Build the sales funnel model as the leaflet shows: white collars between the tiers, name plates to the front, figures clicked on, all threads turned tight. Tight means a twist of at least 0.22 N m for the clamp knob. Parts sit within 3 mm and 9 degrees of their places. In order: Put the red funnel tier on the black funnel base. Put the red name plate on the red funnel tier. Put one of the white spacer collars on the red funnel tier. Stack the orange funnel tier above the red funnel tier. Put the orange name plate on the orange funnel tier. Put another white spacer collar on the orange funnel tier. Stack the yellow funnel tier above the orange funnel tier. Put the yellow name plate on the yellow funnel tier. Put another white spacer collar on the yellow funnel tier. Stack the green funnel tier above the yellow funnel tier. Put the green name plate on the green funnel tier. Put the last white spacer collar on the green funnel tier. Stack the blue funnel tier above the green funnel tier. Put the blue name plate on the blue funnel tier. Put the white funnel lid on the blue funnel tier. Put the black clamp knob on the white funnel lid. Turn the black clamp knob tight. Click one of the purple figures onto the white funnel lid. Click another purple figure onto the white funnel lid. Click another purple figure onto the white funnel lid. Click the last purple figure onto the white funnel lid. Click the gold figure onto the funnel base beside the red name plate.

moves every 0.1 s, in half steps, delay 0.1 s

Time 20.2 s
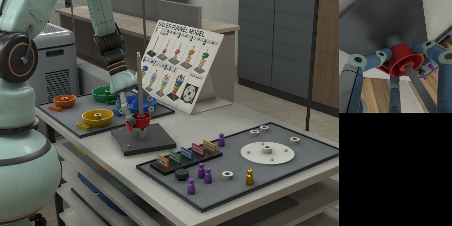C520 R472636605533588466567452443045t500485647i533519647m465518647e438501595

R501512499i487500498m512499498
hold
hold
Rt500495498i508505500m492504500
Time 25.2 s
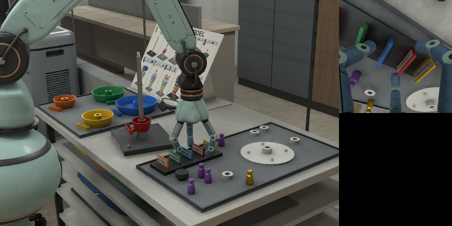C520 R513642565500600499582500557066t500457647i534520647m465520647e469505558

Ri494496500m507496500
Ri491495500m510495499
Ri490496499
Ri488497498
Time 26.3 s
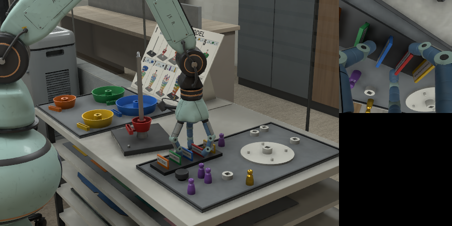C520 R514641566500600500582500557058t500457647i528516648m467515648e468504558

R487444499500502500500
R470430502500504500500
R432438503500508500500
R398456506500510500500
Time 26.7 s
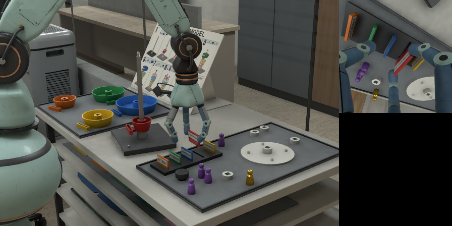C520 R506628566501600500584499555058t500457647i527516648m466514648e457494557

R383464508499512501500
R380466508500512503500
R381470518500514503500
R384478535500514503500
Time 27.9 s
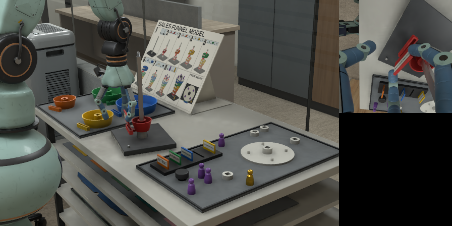C520 R461626597500600498595500531058t500457647i527516648m466514648e436485570

hold
hold
R503510506
R507520510499498499500
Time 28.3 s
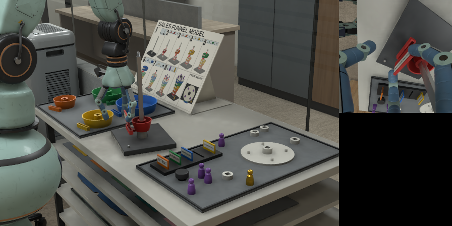C520 R461627598500600499595500531058t500457647i527516648m466514648e437486571

R507522510497498497500
R503518506
R500514500
R501512499
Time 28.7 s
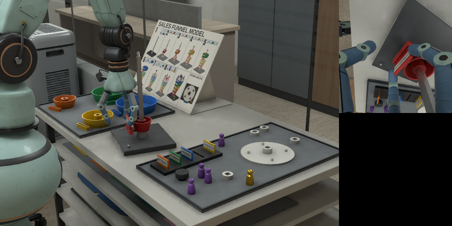C520 R462631599501600498595500532058t500457647i527516648m466514648e439489575

R501510499500496500500
R503510497500494500500
hold
R500502500500498500500
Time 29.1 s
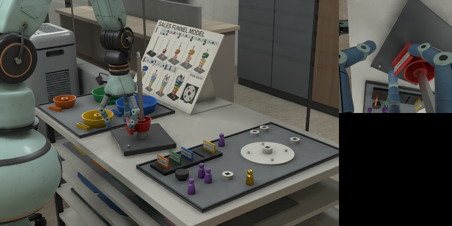C520 R463633598501600498594500535058t500457647i527516648m466514648e441490575

hold
hold
Rt500487500i509505500m496502500
Rt500485500m493504500
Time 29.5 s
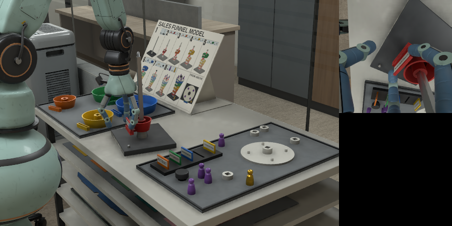C520 R463633598501600498594499535060t500455647i527516647m465514648e441490576

Rt500482499i509505500m491506500
Rt500480498i509505500m495504500
Rt500481496i505502499m501503499
Rt500481495i502501499m504502499
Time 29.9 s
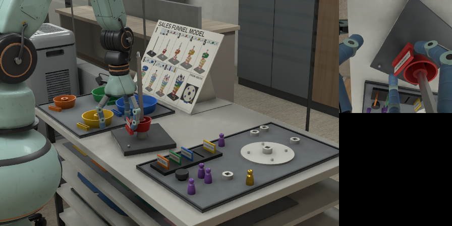C520 R463633598501600498594500535090t500431645i538523647m459519648e441490576

Rt500482494i500499499
Rm502501499
Rt500491497m501501499
Rt500493498
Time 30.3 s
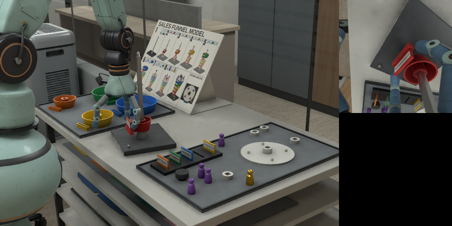C520 R463633598501600498594500535100t500413639i538522647m462521647e441490576

Rt500494499
Rt500495499
R497496497t500491497
R482484490t500491496
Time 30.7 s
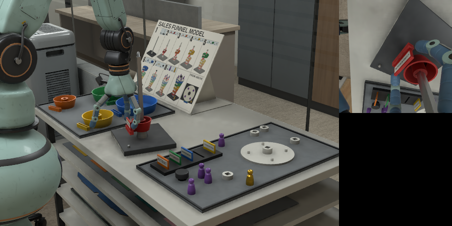C520 R462633598501600498594500535105t500405637i538522647m463521647e440489575

R469466480500502500500t500491495
R474440463499506499500t500491494
R490416448499508499500t500492495
R504402436500512500500t500493496
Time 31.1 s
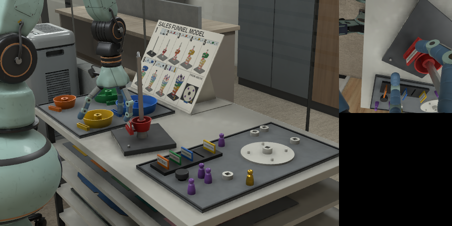C520 R458621591502600497595499532112t500394631i538522646m463521647e429480564

R514398432501514499500t500493495
R531398435499514499500t500493494
R552404444497516497500
R582426463497518497500
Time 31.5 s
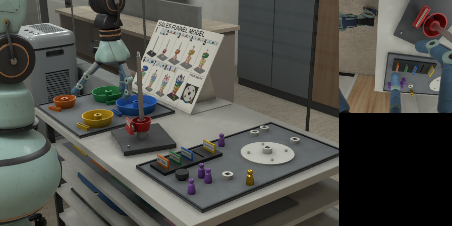C520 R464599577504600498598497521118t500385625i538522646m463521647e411474546

R607448482499516499500
R623474501499516499500t500501501
R627490513497514497500t500502501
R627498519497512497500
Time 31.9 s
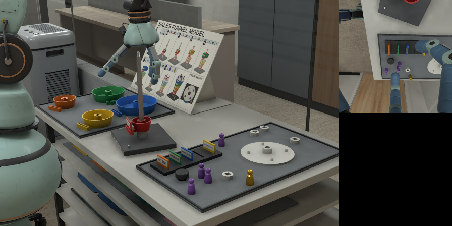C520 R489592576504600498599496510118t500385625i538522646m463521647e423476551

R627500522499514496500t500502501
R627502522501514496500t500502501
R629502523501512496500t500502501
R630502522499512496500
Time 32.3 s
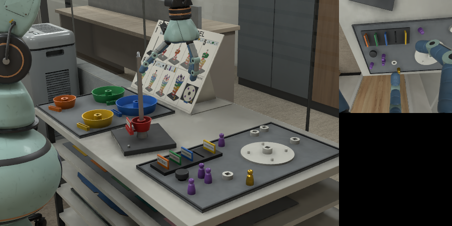C520 R516592581505600497600495500116t500388626i538522646m463521647e443485558

R627502522500514494500
R626506523501514496500
R623510526501514496500
R620524535500514494500
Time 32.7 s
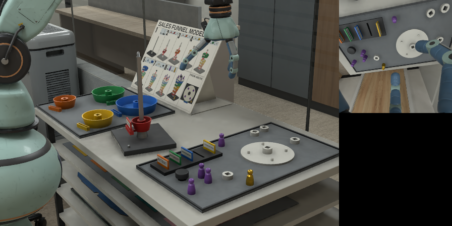C520 R542592586506600496599494490116t500389626i538522646m463521647e462499563

R615540543500516494500
R597562553501516496500
R577580562503516494500
R550594566503516494500
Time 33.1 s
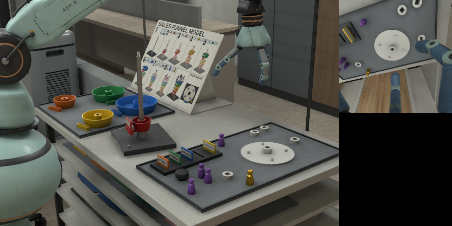C520 R563604597507600496597492478116t500389626i538522646m463521647e479524570

R527602569501516493500
R509604568501514496500
R498598562501512496500
R495580548501510496500
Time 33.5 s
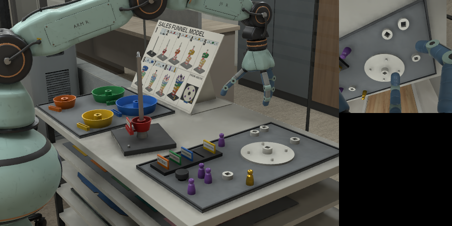C520 R566625610509600495594490468116t500389626i538522646m463521647e484544578

R495554534
R497528517501502499500
hold
hold
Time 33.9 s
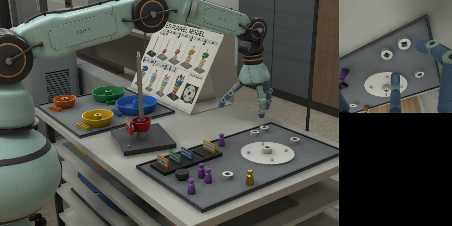C520 R566633615510599496593489465116t500389626i538522646m463521647e484549580

hold
Ri492495500m508496500
hold
Ri493496500m507496500
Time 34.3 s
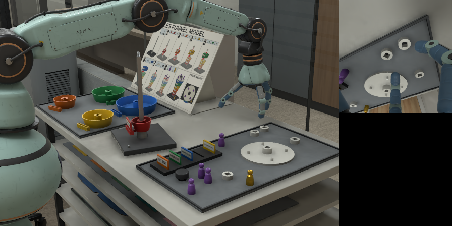C520 R565633615510599496593489465109t500389626i533519647m467519647e484549580

hold
hold
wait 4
R504500499500486500500
R510502499500470500500
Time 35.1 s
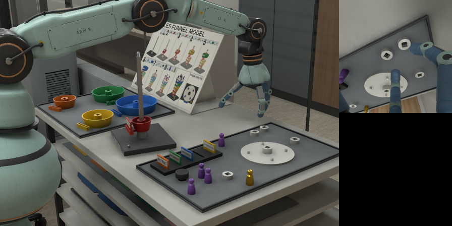C520 R566633615510599496593489466104t500389626i530517647m470517647e484549580

R513512499500456500500
R513524499500452500500
R510538499501468499500
R504552499
